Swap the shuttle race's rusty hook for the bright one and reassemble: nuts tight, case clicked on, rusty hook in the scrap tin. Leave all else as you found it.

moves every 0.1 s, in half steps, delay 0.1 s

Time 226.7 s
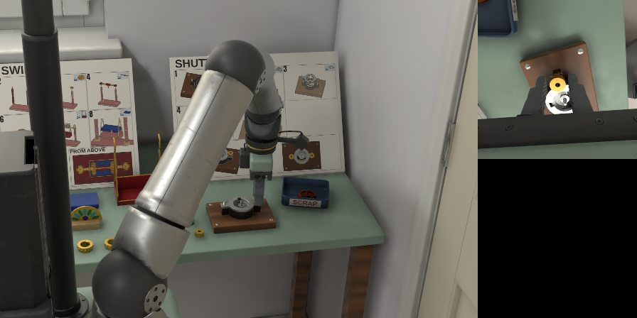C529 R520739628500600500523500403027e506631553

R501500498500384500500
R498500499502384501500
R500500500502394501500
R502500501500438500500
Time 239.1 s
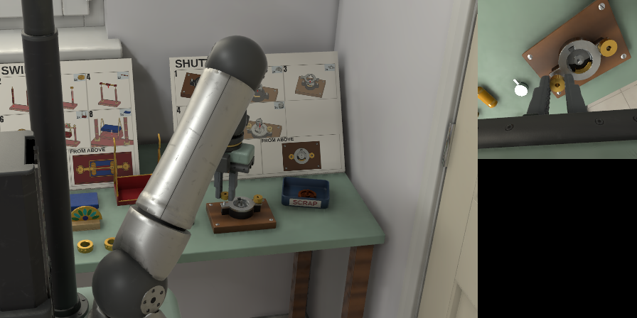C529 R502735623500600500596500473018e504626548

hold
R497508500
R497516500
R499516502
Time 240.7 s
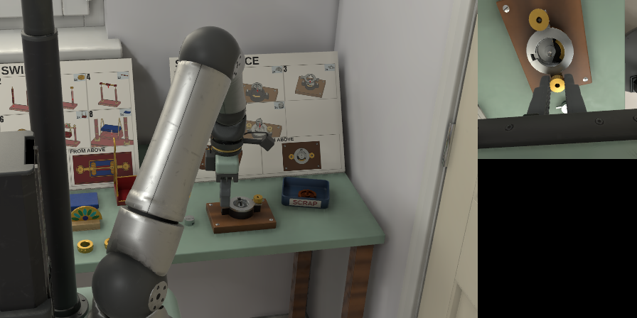C529 R502738623500600500483500401017e492624553

R499504502500618500500
R499504502500618500500
R499504502500620500500
R499504502500620500500
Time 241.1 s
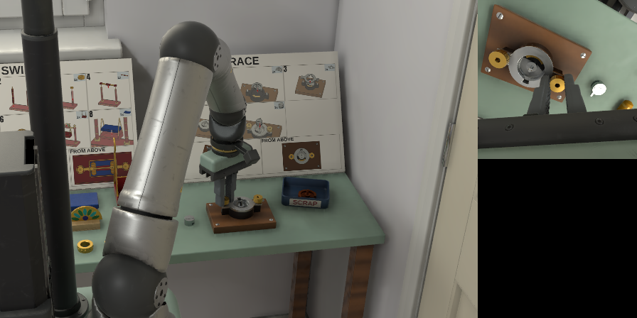C529 R502738623500600500412500452017e484623555

R499504502500618500500
R499504502500618500500e463504513
R499504502500618500500
R499504502500618500500
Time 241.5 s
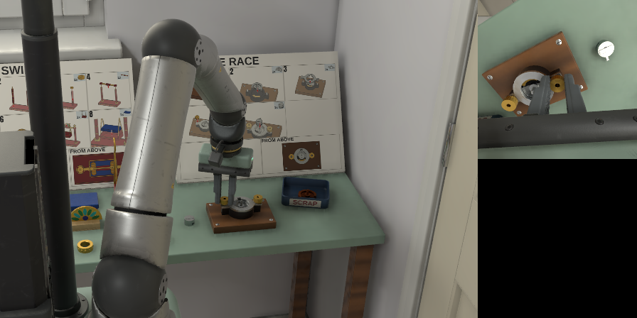C529 R502738623500600500407500538017e476623558

R499504502500618500500
R499504502500618500500
R500504500500620500500e459508515
R500504500500618500500
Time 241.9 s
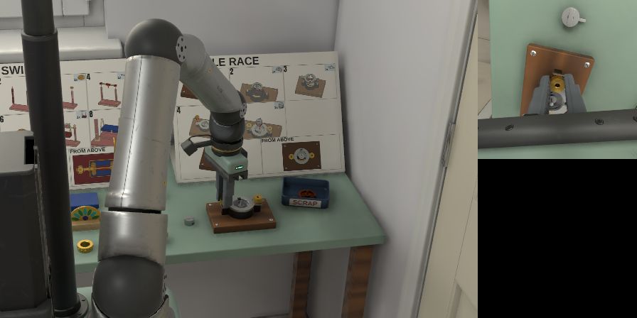C529 R502739623500600500472500596017e469625560

R500504500500618500500
R500504500500618500500
R500504500500618500500
R500504500500618500500
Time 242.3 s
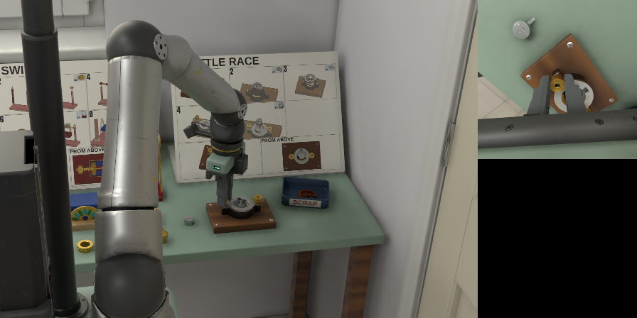C529 R502739623499600500557500582017e461627563

R500504500498620499500e455522517
R500504500498620499500
R500504500498618499500
R500504500500618500500
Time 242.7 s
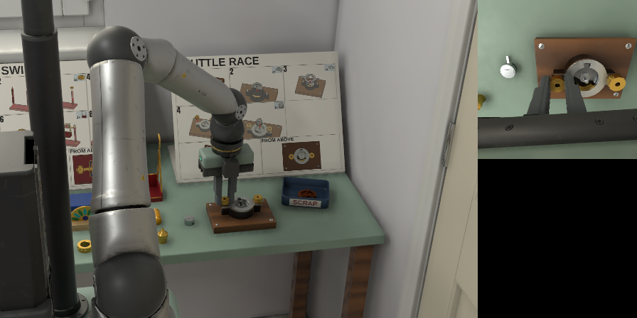C529 R502739624500600500600500507017e452631566

R498504499500618500500e456528518
R498504499498610499500
R498504499498568499500
R498504499500524500500
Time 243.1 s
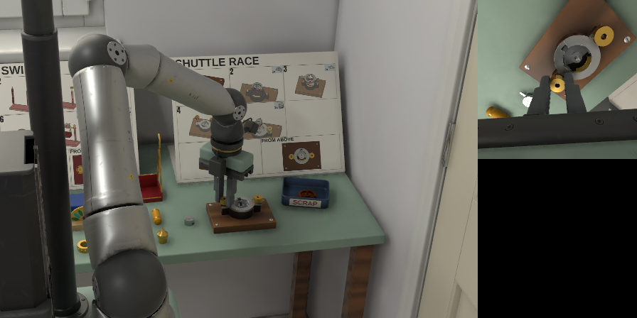C529 R502739624500600500581500441017e446635568

R498504499500506500500
hold
hold
R500500500
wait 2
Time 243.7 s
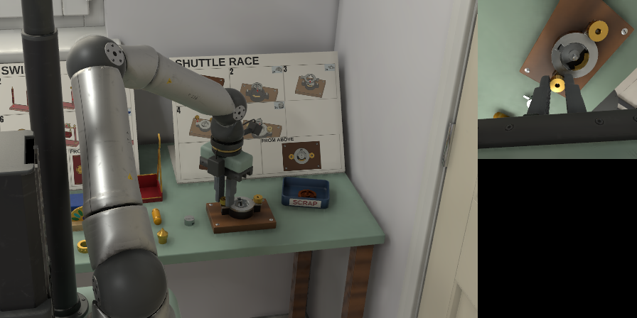C529 R502739624500600500578500437017e445636569

hold
R500500500500500500510
hold
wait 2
R500500500500496500500
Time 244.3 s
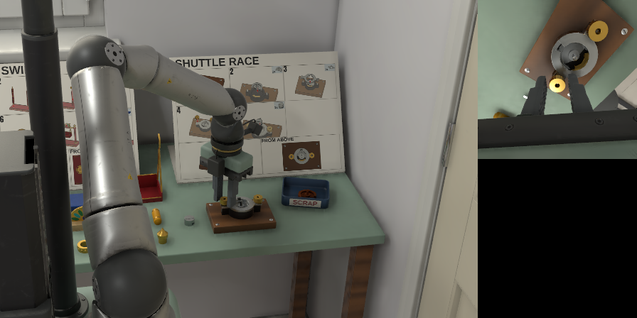C529 R502739624500600500578500437027e445636569

R500502500500460500500
R498504499500414500500
R500502500500388500500
R500500500500384500500
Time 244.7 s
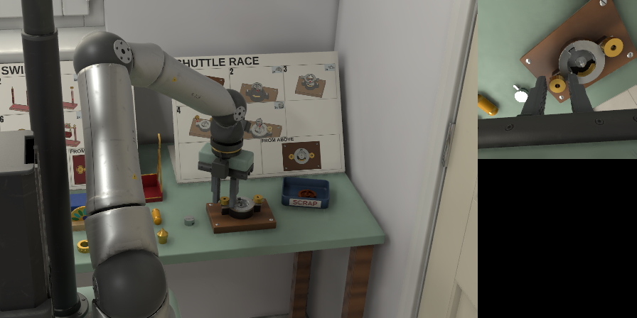C529 R502739623500600500599500487027e450632567

R500500500500384500500
R500500500500384500500e534482487
R500500500500384500500
R500498500500384500500
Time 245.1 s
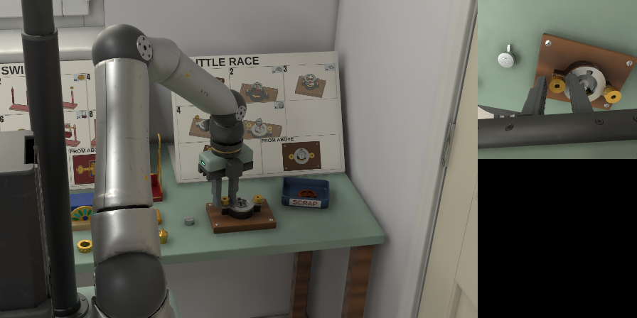C529 R502739624500600500573500569027e458628564

R500498500500382500500
R500500500499382502500
R500500500499384502500
R500500500500384500500e530492489
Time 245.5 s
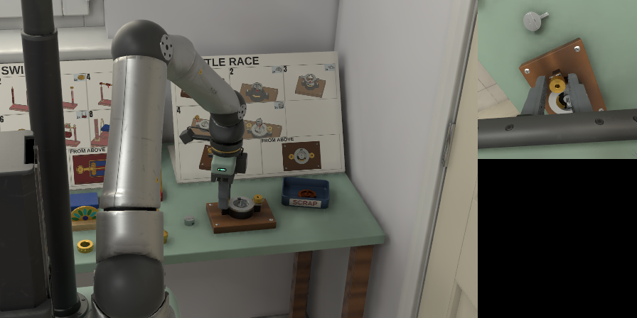C529 R502739623500600500491500600027e468625561

R500500500500384500500
R500500500500384500500
R500498500500384500500
R498500499499384502500
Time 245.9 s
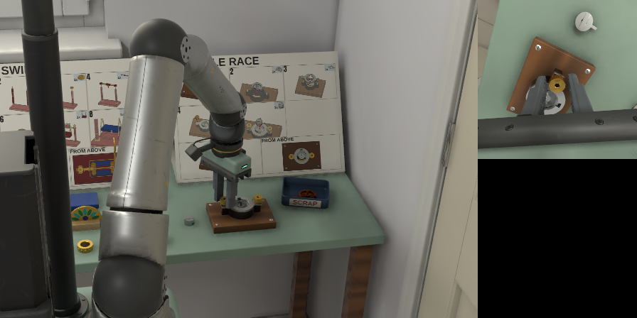C529 R502739623500600500417500556027e475623558

R500500500499384502500
R502500501500384500500e528498492
R500500500500384500500
R500500500500384500500
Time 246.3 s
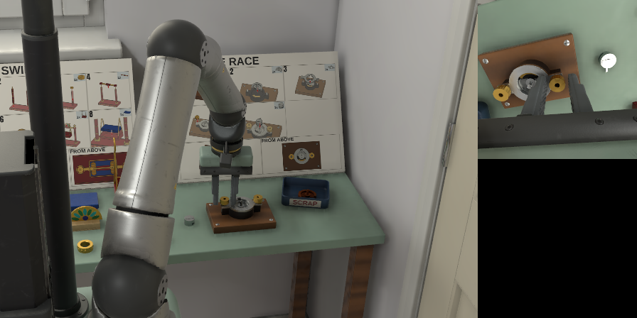C529 R502739624500600500405500470027e482623556

R501500498500384500500
R500500500500384500500
R500500500500384500500
R500500500500384500500e530504492
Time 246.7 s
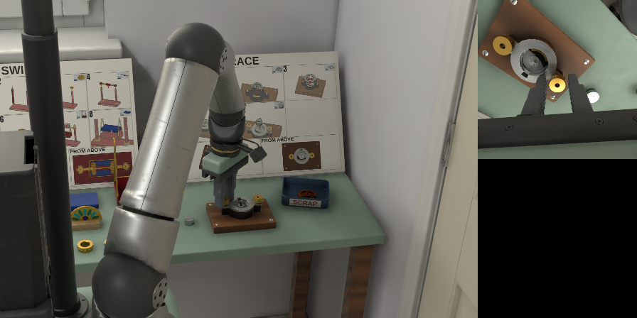C529 R502739623500600500463500407027e490624554

R500500500500384500500
R500500500499384502500
R500500500499384502500
R500500500500384500500e532508493
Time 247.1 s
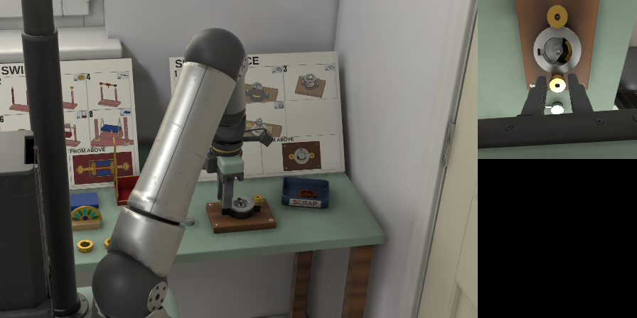C529 R502739623500600500549500413027e498625552

R500500500500384500500
R500500500500386500500
R500500500502424501500
R500500500502472501500
